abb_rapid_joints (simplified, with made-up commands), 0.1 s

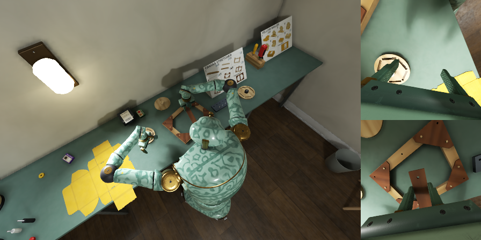R joints 120 33 -104 98 -108 101 40, 530 -147 937, 0 0 -100, -16 -99 0, 35. L joints 128 56 -117 121 -109 92 -104, 451 253 898, -1 -1 -100, -68 73 0, 108. Torso joints 220. Base. Camera -109 214 1999, 47 -21 -86, -54 -84 -9
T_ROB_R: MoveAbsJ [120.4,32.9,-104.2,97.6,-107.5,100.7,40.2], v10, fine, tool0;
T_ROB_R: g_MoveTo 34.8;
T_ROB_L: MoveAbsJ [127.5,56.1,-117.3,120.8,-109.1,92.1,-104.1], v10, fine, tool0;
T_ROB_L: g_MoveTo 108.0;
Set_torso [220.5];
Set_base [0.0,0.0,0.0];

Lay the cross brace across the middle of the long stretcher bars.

T_ROB_R: MoveAbsJ [115.1,25.8,-105.3,89.5,-108.7,95.7,32.1], v400, fine, tool0;
T_ROB_R: g_MoveTo 25.3;
Set_base [0.2,0.3,0.0];
